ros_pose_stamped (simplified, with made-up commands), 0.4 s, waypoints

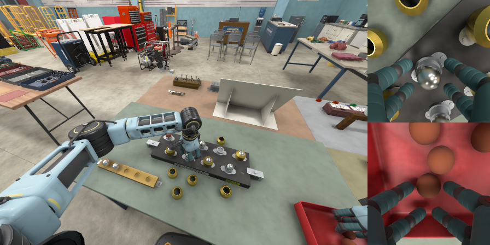R 270 -528 877, 0 0 -100, 9 100 0, 36, tips 19 -26 131, 19 26 131, -19 12 127, -19 -12 127. L 449 30 914, 0 0 -100, 80 60 0, 38, tips 20 26 131, 19 -28 131, -19 -28 131, -19 29 131. Base. Camera 135 9 1419, 72 10 -69, 14 -99 0
right_pose: {position: {x: 0.2696, y: -0.5278, z: 0.8773}, orientation: {x: -0.044, y: -0.999, z: -0.002, w: 0.001}}
right_gripper: {position: 0.0357}
right_thumb: {thumb_x: 0.0187, thumb_y: -0.0260, thumb_z: 0.1305}
right_index: {index_x: 0.0186, index_y: 0.0259, index_z: 0.1312}
right_middle: {middle_x: -0.0186, middle_y: 0.0116, middle_z: 0.1273}
right_ring: {ring_x: -0.0186, ring_y: -0.0117, ring_z: 0.1270}
left_pose: {position: {x: 0.4493, y: 0.0298, z: 0.9141}, orientation: {x: -0.449, y: -0.893, z: -0.001, w: 0.000}}
left_gripper: {position: 0.0383}
left_thumb: {thumb_x: 0.0197, thumb_y: 0.0264, thumb_z: 0.1310}
left_index: {index_x: 0.0186, index_y: -0.0281, index_z: 0.1311}
left_middle: {middle_x: -0.0186, middle_y: -0.0277, middle_z: 0.1311}
left_ring: {ring_x: -0.0186, ring_y: 0.0285, ring_z: 0.1309}
base: {forward: 0.0000, left: 0.0000, turn_left: 0.000}

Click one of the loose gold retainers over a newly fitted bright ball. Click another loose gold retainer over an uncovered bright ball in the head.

right_pose: {position: {x: 0.2720, y: -0.5174, z: 0.9374}, orientation: {x: -0.038, y: -0.999, z: 0.000, w: 0.000}}
right_gripper: {position: 0.0504}
right_thumb: {thumb_x: 0.0187, thumb_y: -0.0330, thumb_z: 0.1315}
right_index: {index_x: 0.0186, index_y: 0.0339, index_z: 0.1312}
right_middle: {middle_x: -0.0186, middle_y: 0.0316, middle_z: 0.1313}
right_ring: {ring_x: -0.0186, ring_y: -0.0331, ring_z: 0.1309}
left_pose: {position: {x: 0.4475, y: 0.0313, z: 0.9405}, orientation: {x: -0.450, y: -0.893, z: 0.003, w: 0.001}}
left_gripper: {position: 0.0508}
left_thumb: {thumb_x: 0.0187, thumb_y: 0.0334, thumb_z: 0.1310}
left_index: {index_x: 0.0186, index_y: -0.0341, index_z: 0.1311}
left_middle: {middle_x: -0.0186, middle_y: -0.0337, middle_z: 0.1311}
left_ring: {ring_x: -0.0186, ring_y: 0.0335, ring_z: 0.1309}
base: {forward: -0.0001, left: 0.0001, turn_left: 0.000}
